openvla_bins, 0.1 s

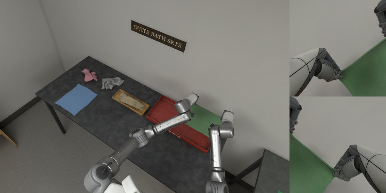R 555 149 1346, 17 21 96, 41 -90 12, 0, tips 17 40 135, 19 55 136, 7 49 68, -11 46 60. L 372 46 1417, 28 28 92, -61 79 -5, 0, tips 17 -43 136, 18 -58 136, 7 -49 68, -11 -47 60. Base. Camera 1433, 6 -64 -77

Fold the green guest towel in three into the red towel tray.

129 128 131 128 128 128 1 128 128 128 128 128 128 128 128 128 128 128 128 129 128 131 128 128 128 0 128 128 128 128 128 128 128 128 128 128 128 128 128 128 128
